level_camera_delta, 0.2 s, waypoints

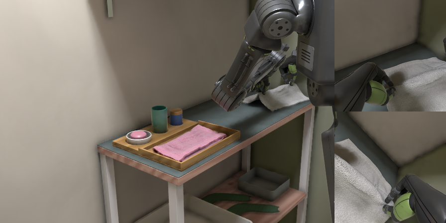R 508 481 1732, 12 99 12, -70 0 71, 1, tips 14 29 124, 18 46 124, 7 45 63, -10 42 56, -22 42 51. L 370 481 1595, 30 91 29, 71 -1 -70, 0, tips 16 -43 123, 16 -59 124, 7 -44 64, -10 -41 57, -22 -41 51. Base. Camera 544, -1 33 95, 100 4 0

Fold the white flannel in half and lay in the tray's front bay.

R499455499500500500499t503522493i503486493m500500500r500501500l500500500 L500456501t501487495i502514495m500499499r499499499l500499500 B500500500
